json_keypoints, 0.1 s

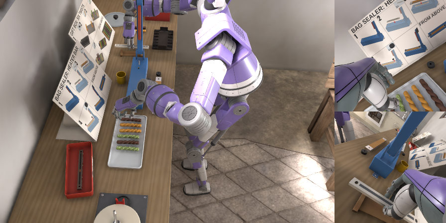R 424 -393 823, 0 0 -100, 9 100 0, 15, tips 15 31 124, 24 60 125, 7 61 125, -10 41 60. L 424 218 883, 0 0 -100, -100 6 0, 32, tips 15 -23 124, 24 -70 125, 6 -70 125, -10 -40 66. Base. Camera 305 1246 2032, -5 -68 -74, -100 3 4
{"right": {"points": [424.1, -392.5, 942.9, 422.5, -410.3, 822.9, 425.7, -375.8, 822.8], "thumb": [15.4, 30.9, 124.2], "index": [24.0, 60.3, 125.4], "middle": [6.7, 60.8, 125.1], "ring": [-10.3, 40.8, 60.4]}, "left": {"points": [424.2, 217.8, 1003.0, 398.0, 219.9, 883.0, 449.9, 216.5, 882.9], "thumb": [15.0, -23.1, 124.5], "index": [24.2, -70.2, 125.4], "middle": [6.5, -70.0, 125.1], "ring": [-9.8, -40.2, 66.0]}, "base": [0.0, 0.0, 0.000]}

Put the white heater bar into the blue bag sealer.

{"right": {"points": [411.9, -392.4, 961.5, 409.2, -402.4, 841.5, 413.9, -382.8, 841.4], "thumb": [15.4, 37.1, 122.4], "index": [23.2, 57.3, 124.5], "middle": [6.2, 59.0, 124.2], "ring": [-10.2, 41.2, 60.0]}, "left": {"points": [424.0, 217.8, 1003.1, 397.7, 219.9, 883.1, 449.8, 216.6, 883.0], "ring": [-9.8, -40.2, 66.1]}, "base": [0.1, 0.0, 0.000]}
